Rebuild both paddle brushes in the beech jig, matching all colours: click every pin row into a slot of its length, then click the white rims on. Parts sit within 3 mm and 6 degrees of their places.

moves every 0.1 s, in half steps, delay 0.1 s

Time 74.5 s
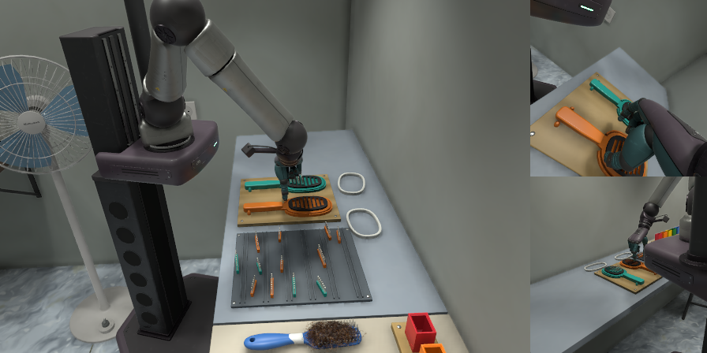C530 R502647482501600500496500600040t515509624i515584625m507544574r491540564l479539558e456526440

R438502385500496502500
R438502383498496500500
R436502385498496500500
R436502385498496500500
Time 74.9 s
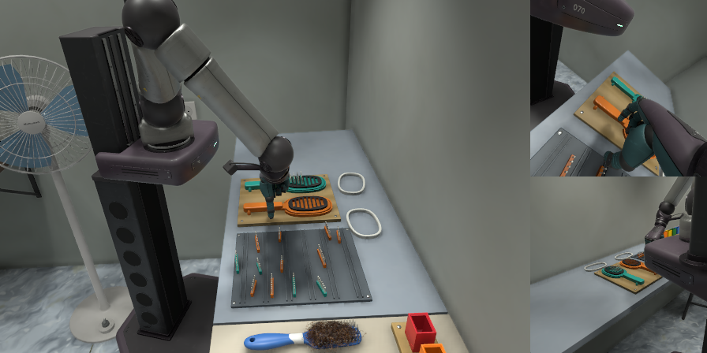C530 R492648463500600500493500600039t515509624i515584625m507544574r491540566l479539560e445526436

R436502385500496502500
R438502385500496502500
R443504392500496502500
R448508403500496500500
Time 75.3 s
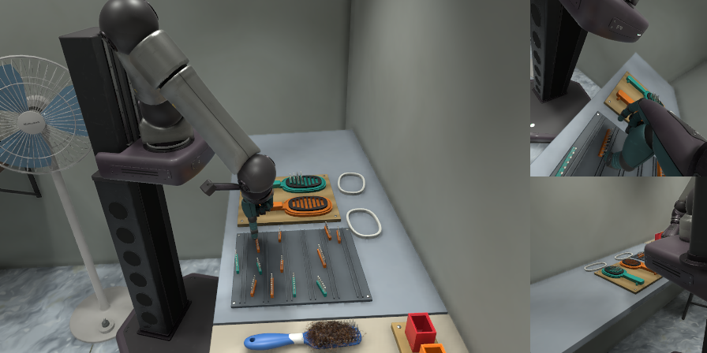C530 R482648443500600500491500600039t515509624i515584625m507544574r491540566l479539560e437527432

R457512424
R469518446498498500500
R482516469
hold
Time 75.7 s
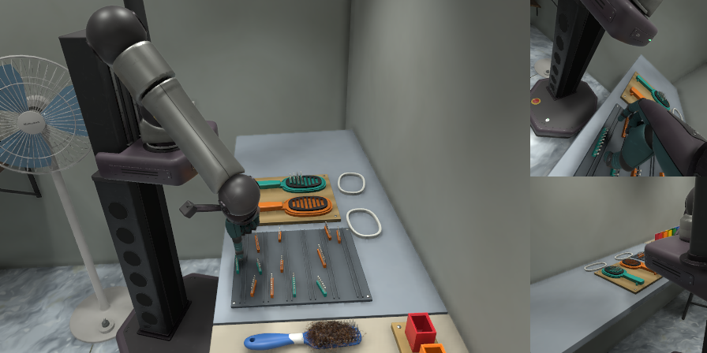C530 R475649430500600501490499599039t515509624i515584625m507544574r491540566l479539560e432531429

R496504498
hold
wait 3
R500498502
R501498504
